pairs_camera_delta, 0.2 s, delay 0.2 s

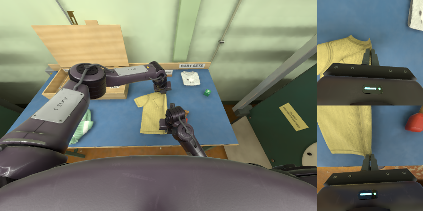R 50 148 624, -10 52 85, 100 4 9, 3. L 44 -102 784, 19 20 96, 98 -12 -17, 4. Base. Head 0 57. Camera 665, 0 -54 -84

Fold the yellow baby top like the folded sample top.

R: position x=+24 y=+14 z=+17 rotation rx=-1.3 ry=+0.6 rz=-0.4 grip=-2 | L: position x=+24 y=+14 z=+16 rotation rx=+0.1 ry=+0.2 rz=-0.1 grip=-2 | base forward=+0 left=+0 turn_left=+0.0
